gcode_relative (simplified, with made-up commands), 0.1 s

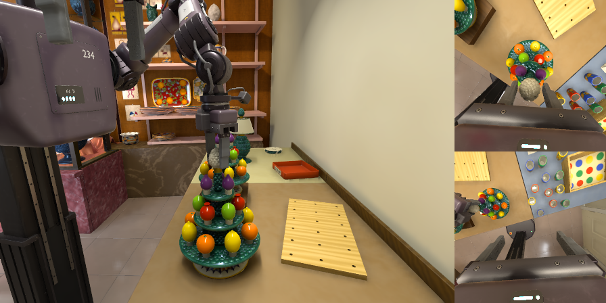R 394 -206 1352, 0 0 -100, 0 -100 0, 110. L 454 43 1136, 0 0 -100, 71 -70 0, 52. Base. Camera 603 -459 1290, -23 94 -25, 97 24 -2

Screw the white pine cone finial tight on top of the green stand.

T2 G91 G1 X-0.1 Y0.3 Z0.1 A0.0 B0.0 C1.2 S51.5
